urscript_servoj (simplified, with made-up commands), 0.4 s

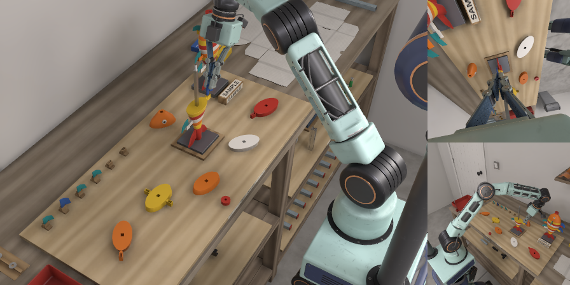R joints 11 42 -31 70 37 87 46, 553 -194 192, 1 34 -94, -100 2 0, 2. Torso joints 354. Base. Camera -76 821 1121, 37 -61 -70, -85 -52 0
servoj([0.1947, 0.7387, -0.5489, 1.2230, 0.6402, 1.5124, 0.8081])
rq_move(251)
set_torso([0.354])
set_base([0.000, 0.000, 0.0000])

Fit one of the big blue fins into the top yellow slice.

servoj([0.1894, 0.7423, -0.5467, 1.2484, 0.6408, 1.4794, 0.7977])
rq_move(255)
set_base([0.000, 0.000, -0.0001])
